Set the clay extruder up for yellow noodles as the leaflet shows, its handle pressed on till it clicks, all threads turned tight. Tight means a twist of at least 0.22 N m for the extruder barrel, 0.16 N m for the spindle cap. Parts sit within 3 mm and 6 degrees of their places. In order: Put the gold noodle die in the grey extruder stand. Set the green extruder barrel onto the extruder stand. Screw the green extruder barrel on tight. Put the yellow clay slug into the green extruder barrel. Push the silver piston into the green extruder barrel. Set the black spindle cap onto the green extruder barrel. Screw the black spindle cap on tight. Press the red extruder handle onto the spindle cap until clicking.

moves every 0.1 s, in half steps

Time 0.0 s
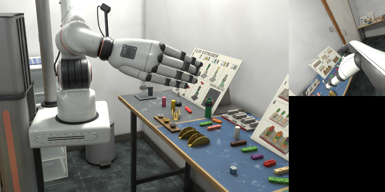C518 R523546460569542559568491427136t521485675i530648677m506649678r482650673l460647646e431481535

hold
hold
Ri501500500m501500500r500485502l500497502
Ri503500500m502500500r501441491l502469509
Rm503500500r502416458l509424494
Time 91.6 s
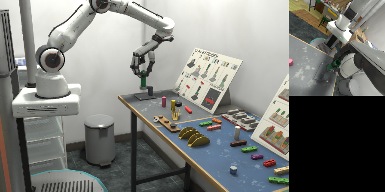C518 R499602652500600499406499466024t514544675i535589678m509589677r485561580l469560572e443506621

R498496498
R498496498502508500500
R500496498502520500500t519529490i496483494
R500496496500528500500
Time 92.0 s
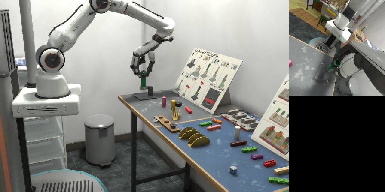C518 R499602652499600500404499472024t516544676i535590678m509588677r485561580l469560572e444506620

R500496496500520498500
Rt520529490
hold
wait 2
Rt514519495i497488497m499492497
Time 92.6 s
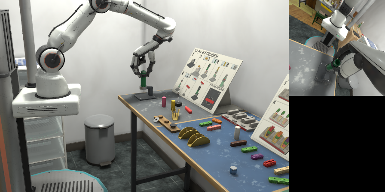C518 R499602652500600500402500479024t516544676i535590678m509588677r485561580l469560572e444505619

R500496496500502500500t503505499i499497499m500498499
R500496496500498500500t500499500i500501500m500501500
R498496496502490500500t501499500i500501500m500501500
R498496496502466500500t501498500i500502500m500502500
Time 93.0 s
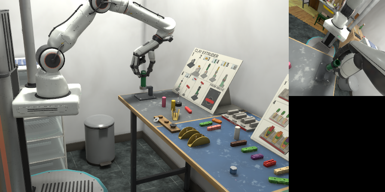C518 R499601652499600500404500471028t515542676i535592678m509590677r485561580l469560572e444505619

R498498496500438500500t501498500i500502500m500502500
R496498498500416498500t502494500i500506500m500506500r500499502l500499502
R494498498498402498500t504495501i499504500m500507500r500498506l501496504
R494498496498396500500t504496501m500505500r500498505l500498506
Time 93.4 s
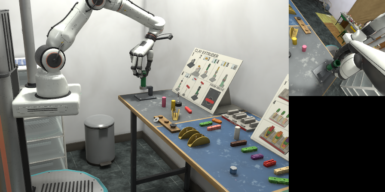C518 R499601652500600501443501418039t518536676i534597678m509597678r486559583l469557575e437502624

R496498496498398500500t503499501r500498509l502497505
R498498496498418500500t502500500l501499507
R496498498498440500500m500499500r500499507l501499506
R498498498498468498500t501500500r500500503l500501504
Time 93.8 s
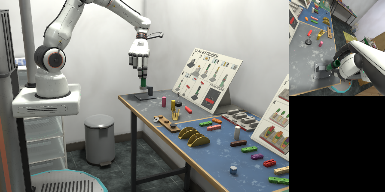C518 R499601651499600501495501400040t521536677i534597678m509597678r486557592l469555583e426495622

Rr500500502l501500502
Rr500500501
hold
Rt501503500i500496500m500498501
Rt501505500i500494500m500496501
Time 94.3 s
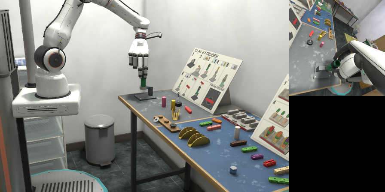C518 R499601651500600500496500400039t521536677i534597678m509597678r486557593l470555585e424494622

R498498498500502500500t500505500i500494500m500495500
Rt500501500i500494500m500494500
R498498498500502500500t500499500i500494500m500494500
R498498498500504500500i499499500m500495500
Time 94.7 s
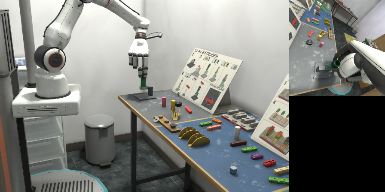C518 R499601651500600500495500400030t521538677i534591679m509590678r486557593l470555585e425494622

R498498498500510500500t500502499i499497499m500499499
R498500500500524500500t501514497i499492498m500495498r500500498l500501498
R500498500500542500500t502525493i498486496m500490495r500500496l501500496
R500498500502568500500t504532490i497482494m499486494r500500496l501501496
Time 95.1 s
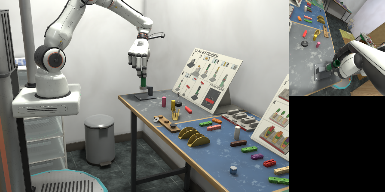C518 R499601651500600499476499403026t519541676i535589679m509588678r486557592l470556583e429497624

R500498500502592500500m499486494r500500496l501501496
R500498500502602500500t509530490i497483494m499484493r500500496l501501496
R498498502502600500500t515529491r500501496
R502496500502580500500t518527492i496483495r500501496l500501497
